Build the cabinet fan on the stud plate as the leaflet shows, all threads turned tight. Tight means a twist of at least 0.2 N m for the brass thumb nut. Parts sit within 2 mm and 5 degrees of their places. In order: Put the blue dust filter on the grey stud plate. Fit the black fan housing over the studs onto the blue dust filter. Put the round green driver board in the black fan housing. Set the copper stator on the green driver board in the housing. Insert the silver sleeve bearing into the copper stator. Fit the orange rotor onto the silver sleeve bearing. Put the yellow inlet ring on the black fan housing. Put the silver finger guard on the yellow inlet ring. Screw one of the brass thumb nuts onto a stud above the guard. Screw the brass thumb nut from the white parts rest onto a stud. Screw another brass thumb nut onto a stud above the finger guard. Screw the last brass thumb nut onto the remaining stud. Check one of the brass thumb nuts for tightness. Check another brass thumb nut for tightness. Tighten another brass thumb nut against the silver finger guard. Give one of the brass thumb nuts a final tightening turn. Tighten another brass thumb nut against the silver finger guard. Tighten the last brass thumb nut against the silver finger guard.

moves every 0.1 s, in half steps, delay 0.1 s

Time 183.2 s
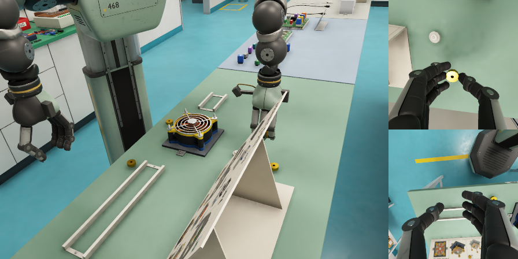C533 R408600398500600500546500589036t500472645i523525646m500526646r477526647e339515410 L539623439500600497539503592021t500519644i523486646m500480647r477486646e555516505

L433478553501464502500t500498500m500505498r500499500
L432480551501466502500t500496499i500500499m500505498
L430478552503464501500i500501500e506494510
L433476553502464499500r500501500e501490504
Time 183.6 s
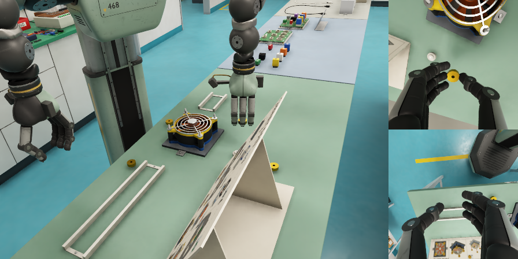C533 R409600398500600500546500589036t500472645i523525646m500526646r477526647e339515410 L524618451500600497513503599021t500520645i523485646m500481647r477485646e558516511

L433476553500464500500m500505499e498494501
L430478552501464502500e496496495
L440484548501468502500
L461500531500480500500t500497499m500505499
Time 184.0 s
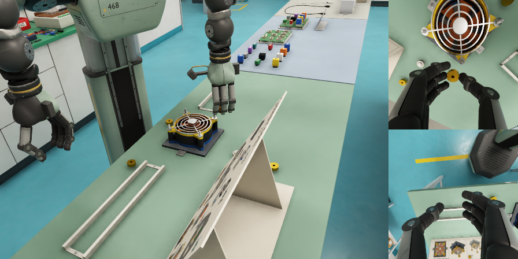C533 R408600398500600500546500589036t500472645i523525646m500526646r477526647e339515410 L510614462501600497487503599021t500519645i523486646m500481647r477486646e559514511

L484518515502492499500m500504499
L496516506t500498500i500499500r500499501
hold
Lt500499500m500503499r500499500
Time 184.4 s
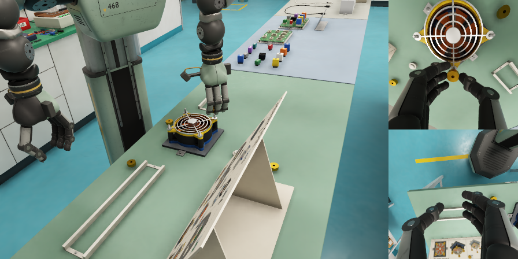C533 R409600397500600500546500589036t500472645i523525646m500526646r477526647e339515410 L506616465501600498481502598021t500520645i523486646m500481647r477485646e558516510

Li500499500
hold
Lr500499500
hold
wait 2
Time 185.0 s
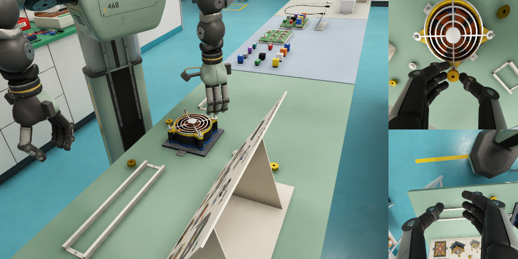C533 R409600398500600500546500589036t500472645i523525646m500526646r477526647e339515410 L506616465501600498481502598021t500520645i523484646m500481647r477484646e558516510

L501502504498498501500
L501506504
L500506504
L500506504
L501506504
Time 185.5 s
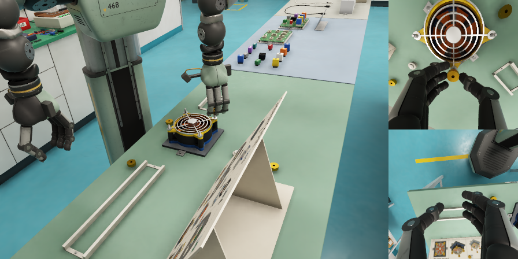C533 R409600398500600500546500589036t500472645i523525646m500526646r477526647e339515410 L506617465501600497480503598021t500520645i523484646m500481647r477484646e558517510

L501506502
L499506503
L499506503
hold
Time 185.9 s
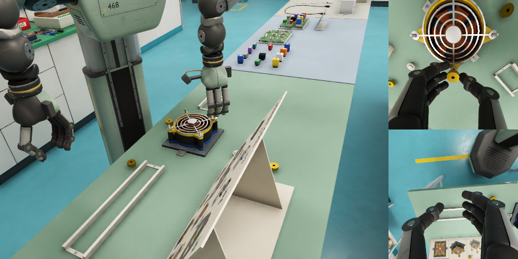C533 R409600398500600500546500589036t500472645i523525646m500526646r477526647e339515410 L506618465501600497480503598021t500520645i523484646m500481647r477484646e558518510

hold
Lt500498499
hold
L501498504498498501500t500496499i500501500m500504499r500501500
